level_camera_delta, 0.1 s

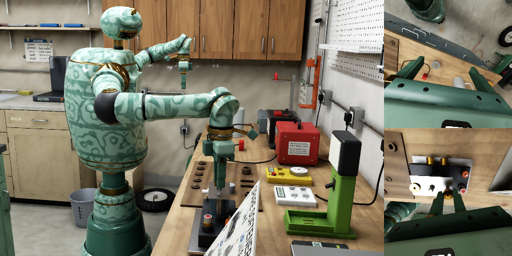R 78 374 908, 0 100 0, 18 0 -98, 23. L -41 232 1830, 0 100 0, -4 0 100, 110. Base. Camera 542, 0 24 97, 100 -1 0

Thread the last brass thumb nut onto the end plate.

R501514500500499500490 L500500500 B500500500
